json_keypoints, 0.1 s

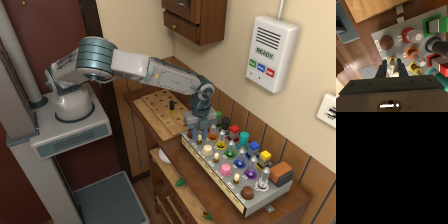R 451 -362 99, 0 0 -100, 98 -22 0, 28. Base. Camera 39 -954 776, 34 72 -61, 88 -46 -5
{"arm": {"points": [451.5, -362.1, 218.9, 427.8, -357.1, 99.0, 474.4, -367.5, 98.8]}, "base": [0.0, 0.0, 0.000]}

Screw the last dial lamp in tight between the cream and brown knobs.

{"arm": {"points": [452.4, -361.7, 218.9, 428.4, -357.9, 99.0, 475.4, -366.0, 98.8]}}
